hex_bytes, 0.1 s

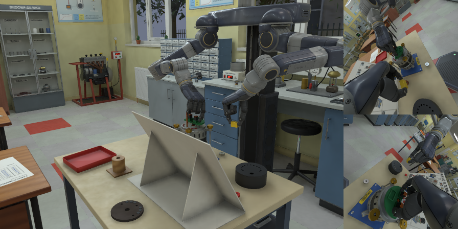R 88 350 1151, -10 99 -8, 61 0 -79, 33, tips 15 14 124, 15 78 125, 7 45 63, -10 42 56, -22 42 51. L 226 329 1015, 0 100 0, 78 0 -63, 11, tips 15 -28 124, 15 -63 125, 7 -45 62, -10 -42 56, -22 -42 51. Base. Camera 1360, -1 28 96, 100 3 0

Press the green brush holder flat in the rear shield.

8027FD81B800800800D24800800800800800800800800800800800800800800800800800800800800800FFF800800800800800800800800800800800800800800800800800800
